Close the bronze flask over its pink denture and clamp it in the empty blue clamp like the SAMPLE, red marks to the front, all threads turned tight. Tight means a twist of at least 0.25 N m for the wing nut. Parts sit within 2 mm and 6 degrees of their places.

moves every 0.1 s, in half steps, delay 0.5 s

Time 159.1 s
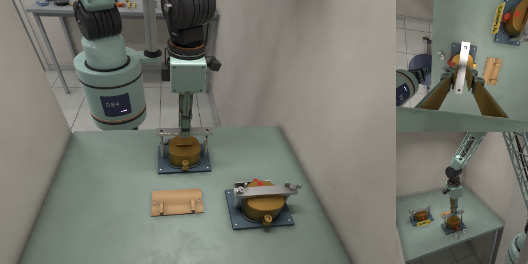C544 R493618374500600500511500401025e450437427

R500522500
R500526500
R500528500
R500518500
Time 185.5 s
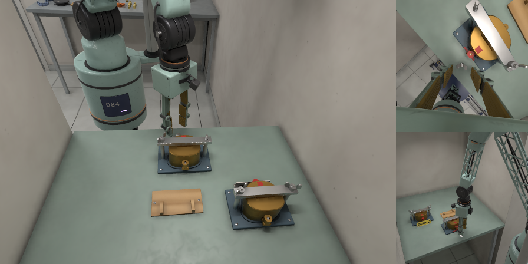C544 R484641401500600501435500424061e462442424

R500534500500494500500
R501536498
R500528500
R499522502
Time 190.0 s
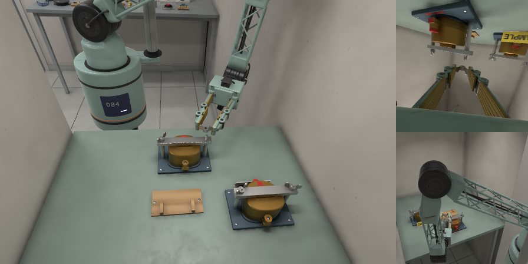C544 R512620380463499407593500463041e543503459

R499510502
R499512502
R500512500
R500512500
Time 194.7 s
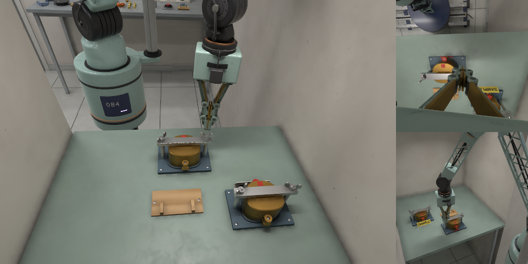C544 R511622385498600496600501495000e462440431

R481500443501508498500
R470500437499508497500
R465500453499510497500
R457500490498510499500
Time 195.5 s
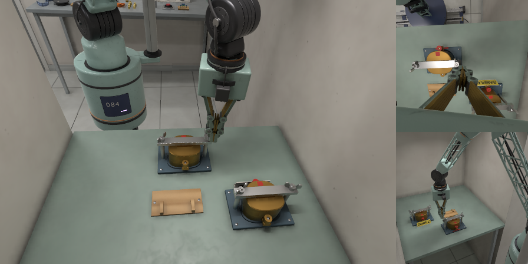C544 R514622369500600501599500490000e463444420

R525500557499508502500
R537500559501508503500
R543500542502508501500
R547502503502508501500
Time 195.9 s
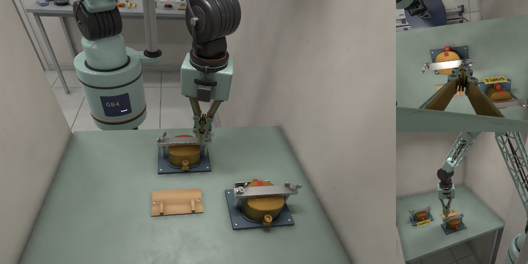C544 R503622374501600500598499482000e457440424

R547502471503510499500
R547502459503510499500
R533500456503508499500
R499502451501508498500
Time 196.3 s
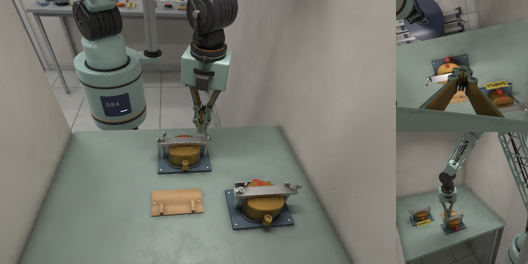C544 R509622384500600499597500476000e461439431

R467500447499510496500
R452500448497510495500
R453500465498508499500
R455500502497508501500
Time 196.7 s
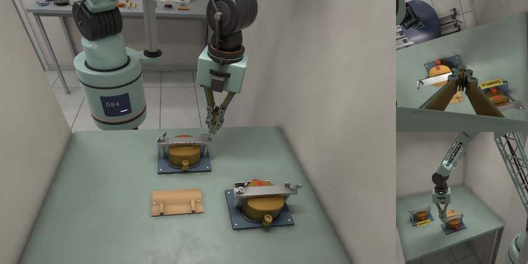C544 R518622379499600500595501469000e467444426

R455500534497510501500
R455500548497510501500
R471500549499508502500
R510498547499508502500
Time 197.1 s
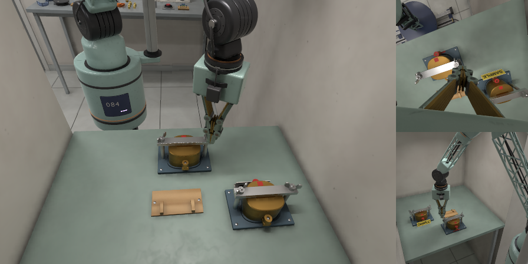C544 R512622368501600501593500462000e462444420

R533500540501508503500
R526502523
hold
R501500498
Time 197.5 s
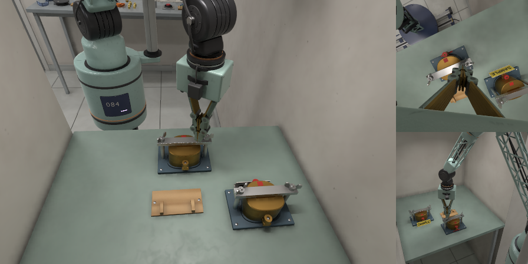C544 R502622376501600500589499455000e457440425

hold
hold
R522500516500504500500
R544500527500508500500
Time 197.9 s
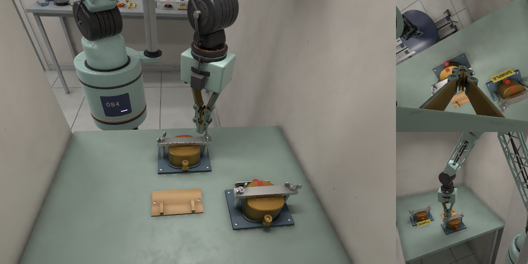C544 R507622382500600499588500452000e460440428

R549500506500508500500
R540500469500508500500
R538500449501508498500
R530502449501510498500
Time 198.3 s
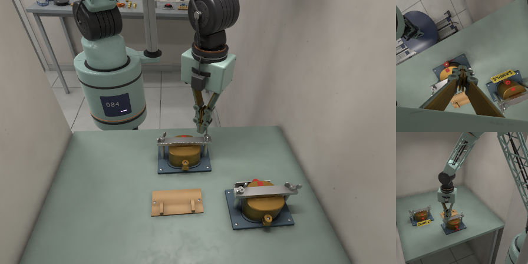C544 R507622382500600500588500452000e461440429

R495502452501510498500
R459500457499508497500
R443500462497508497500
R442500472498510499500
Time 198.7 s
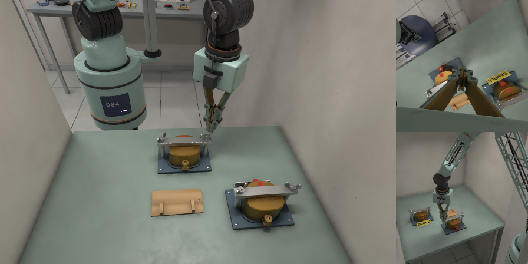C544 R517622380499600500584501446000e466443427

R452500505497510501500
R465500537497508501500
R471500556499508502500
R479500556499508504500
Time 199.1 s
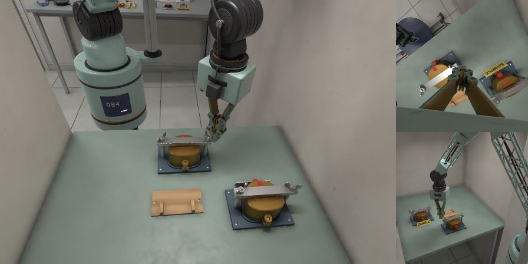C544 R514622370500600501580500441000e463444421

R511498548501508503500
R544500538501510503500
R562502529503510503500
R563500521502508501500
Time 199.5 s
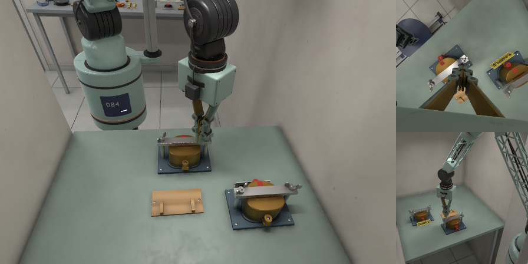C544 R505623373501600500576499435000e458441424

R546502488503508499500
R529502457503508497500
R521500442501508496500
R513500441499510497500
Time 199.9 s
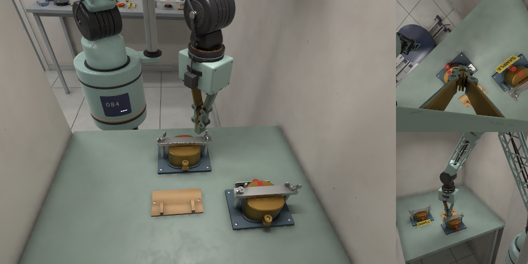C544 R509623383500600499571499429000e462440429

R482500454499510497500
R451502469499508497500
R435500480499508497500
R436500489498510499500
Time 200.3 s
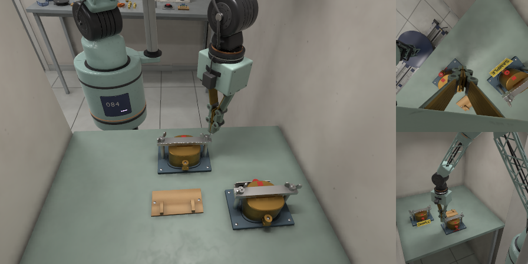C544 R518623378499600500566501425000e467444425

R454500517497510501500
R477500545497508501500
R487500563499508504500
R494500561501508504500
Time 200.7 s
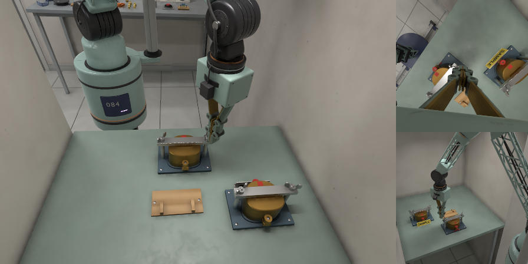C544 R512623370500600501561501421000e462444421

R524500542501508503500
R552502521502510501500
R568502512504508501500
R565498507502508501500
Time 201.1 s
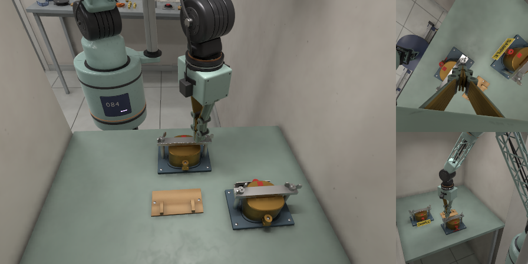C544 R504623375501600500555499416000e458440425

R539484504
R506470500501502498517
R482476484
R473494468501500496528
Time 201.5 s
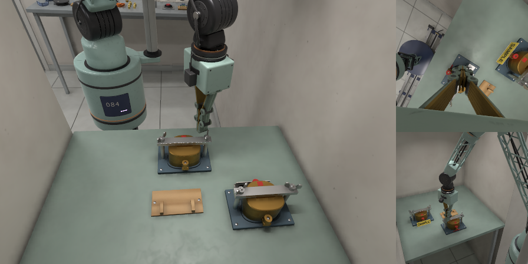C544 R510623383500600499549499413000e463441429

R471502465
R476502471
R487500483
hold
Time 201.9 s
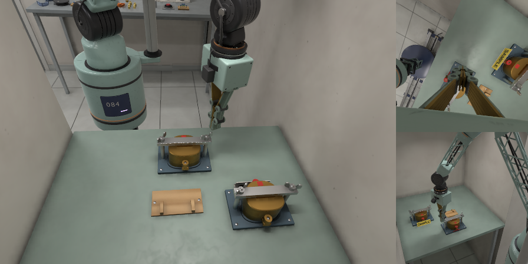C544 R516619383499600499546500411004e463440430

hold
hold
R500508500499498502491
R499516502
